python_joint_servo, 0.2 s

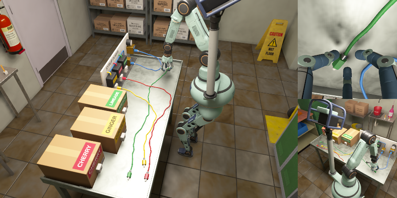R joints 12 21 136 -22 12 15, 317 -99 34, 4 -12 -99, 99 -9 5, 34, tips 0 -26 147, 22 13 147, -22 13 147. Torso joints 275. Base. Camera -135 1392 1154, 28 -67 -69, -93 -38 0
arm.servo_j([0.208, 0.373, 2.378, -0.390, 0.203, 0.264])
arm.gripper.move(0.034)
arm.move_thumb(0.000, -0.026, 0.147)
arm.move_index(0.022, 0.013, 0.147)
arm.move_middle(-0.022, 0.013, 0.147)
torso.move(0.275)
base.move(0.000, 0.000, 0.000)

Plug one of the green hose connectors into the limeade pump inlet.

arm.servo_j([0.206, 0.414, 2.369, -0.484, 0.175, 0.343])
